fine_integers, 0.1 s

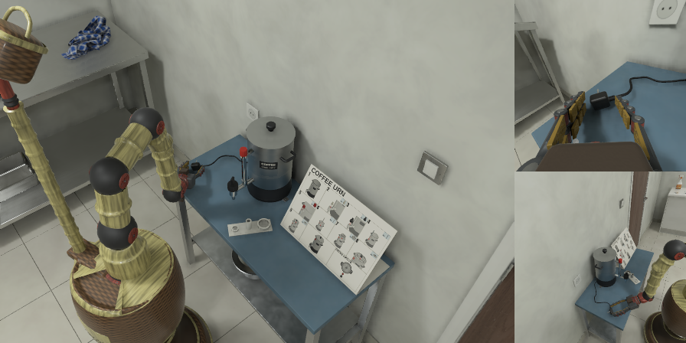R 592 175 38, 84 36 -41, 39 -92 0, 62. Base. Camera -473 -905 1557, 57 39 -72, 57 -82 0
59160,17465,3823,-24156,-4952,-15721,6220,0,0,0

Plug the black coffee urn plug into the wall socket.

59161,17483,3842,-24148,-4952,-15730,2226,19,13,1
